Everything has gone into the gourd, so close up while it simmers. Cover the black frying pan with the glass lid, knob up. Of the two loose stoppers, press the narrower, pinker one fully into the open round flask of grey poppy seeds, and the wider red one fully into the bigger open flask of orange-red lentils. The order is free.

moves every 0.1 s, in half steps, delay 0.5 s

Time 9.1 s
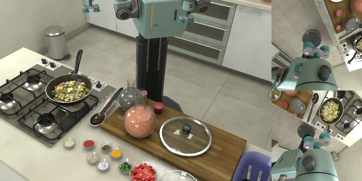C539 R459627535500600500402500479040e487588601 L568644551500600499402500478040e597590626

hold
R513512494
R529528486497500499500e466496510
R549546477e443496516
R564558470496500498500e437502510
R573566466494500499500e444508499
R580570462493500497500e451518484
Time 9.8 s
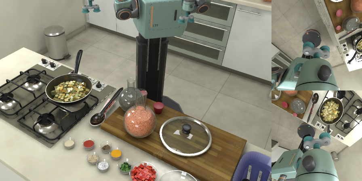C539 R459627535500600500402500479040e487588601 L568644551500600499402500478040e597590626

R580570462493500497500e463524469
R577570461493500497500e472528458
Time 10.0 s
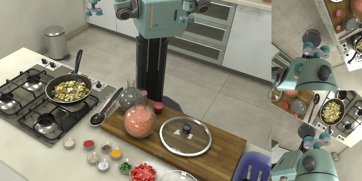C539 R463631532500600499402500479040e484588601 L568644551500600499402500478040e597591626

R577572461494500499500
R578572463493500497500
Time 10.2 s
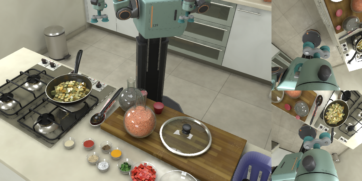C539 R470638529500600499402500479040e478588602 L567644551500600499402500478040e597590626

R577572464493500497500
R577574464493500497500
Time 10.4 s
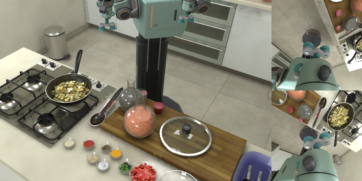C539 R480647524500600496402500479040e472591599 L568644551500600499402500478040e597591626

R577572464
R577572461496500498500
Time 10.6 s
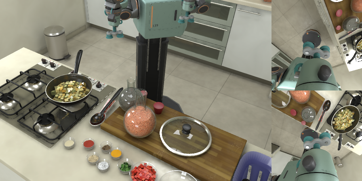C539 R486652521501600494402499479040e471593597 L568644551500600499402500478040e597591626

R577574461493500497500
R578576463493500497500
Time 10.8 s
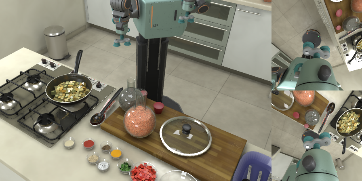C539 R495660517501600492402499479040e471596591 L567644551500600499402500478040e597590626

R577574464493500497500
R578574463
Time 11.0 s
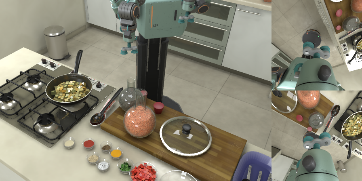C539 R502668513501600490402499479040e473600586 L567644551500600499402500478040e597590626

R578574463494500499500
R577574461494500499500
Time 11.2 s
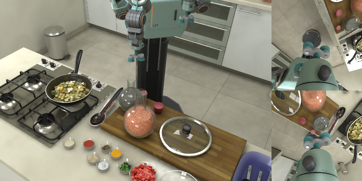C539 R510675509502599489402499479040e477603581 L568644551500600499402500478040e597590626

R577574461493500497500
R578576463493498497500
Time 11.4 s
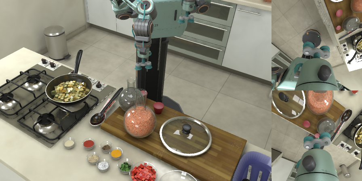C539 R519683505502599487402500479040e481608575 L568644551500600499402500478040e597590626

R577576464494498499500
R577574464494500499500
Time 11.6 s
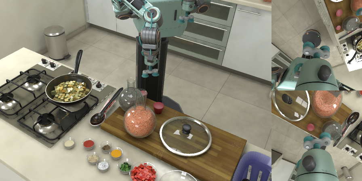C539 R527690501503599486402500479040e487613571 L567644551500600499402500478040e597590626

R576574462493500500500
R571578463493500500500
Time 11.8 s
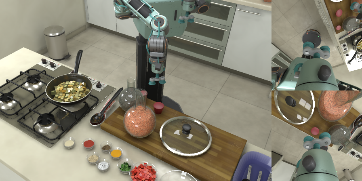C539 R535697496503599484402500479040e494619567 L568644551500600499402500478040e597590626

R558574469
R539564476496500498500 L500500500
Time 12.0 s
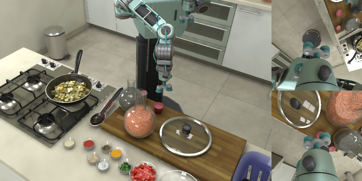C539 R545707491504598482402500479040e505629562 L567644551500600499402500478040e597590626

R522544486
R507522496
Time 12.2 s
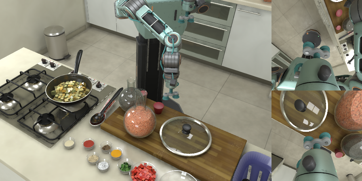C539 R551713488504598480402500479040e510633561 L568644551500600499402500478040e597590626

R500508500
hold
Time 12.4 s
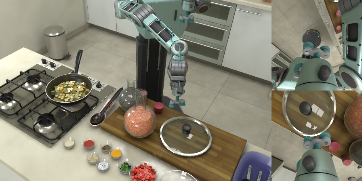C539 R558721484504598479402500479040e519643560 L568644551500600499402500478040e597590626

hold
hold
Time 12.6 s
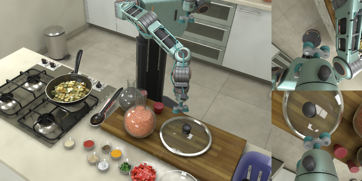C539 R562727482505597478402500479040e524652560 L568644551500600499402500478040e597590626

R503522493498498501500
R504544488
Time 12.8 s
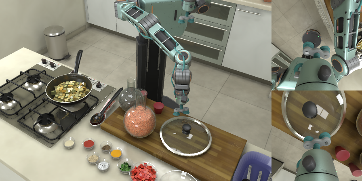C539 R562728482505597477402500479040e526655560 L568644551500600499402500478040e597591626

R503552486
R501544487498500501500e519564504
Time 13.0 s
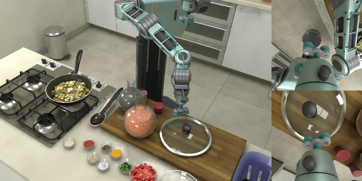C539 R562729482505597477402500479040e525655560 L568644551500600499402500478040e597591626

R502534492e517558508
R501524494e511540505
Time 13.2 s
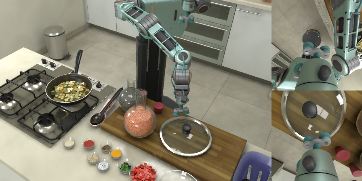C539 R562730481505597477402500478040e526657560 L568644551500600499402500478040e597590626

Re506518501
R502504499
